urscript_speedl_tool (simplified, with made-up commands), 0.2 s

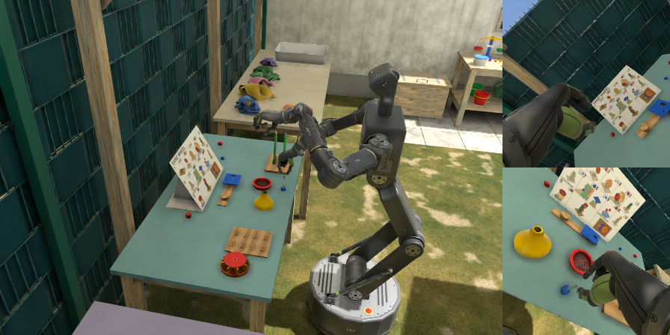R 200 1164 1888, 0 100 0, -98 0 22, 10, tips 15 29 124, 15 64 126, 6 44 74, -10 40 66, -21 39 59. L 62 806 1644, -44 88 17, 75 46 -47, 27, tips 15 -26 124, 24 -68 126, 6 -68 125, -9 -40 66, -21 -39 60. Base. Camera 1282, 1 52 86, 100 -2 0

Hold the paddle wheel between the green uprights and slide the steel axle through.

right: speedl(in_tool([-0.002, 0.001, 0.036, -0.02, 0.00, 0.00]), a=5)
right: rq_move(228)
right: set_thumb([0.000, 0.000, 0.000])
right: set_index([0.000, 0.000, 0.000])
right: set_middle([0.000, 0.000, 0.000])
right: set_ring([0.000, 0.000, 0.000])
right: set_little([0.000, 0.000, 0.000])
left: speedl(in_tool([0.000, 0.000, 0.000, 0.00, 0.00, 0.00]), a=5)
left: rq_move(183)
left: set_thumb([0.000, 0.000, 0.000])
left: set_index([0.000, 0.000, 0.000])
left: set_middle([0.000, 0.000, 0.000])
left: set_ring([0.000, 0.000, 0.000])
left: set_little([0.000, 0.000, 0.000])
set_base([0.000, 0.000, 0.00])
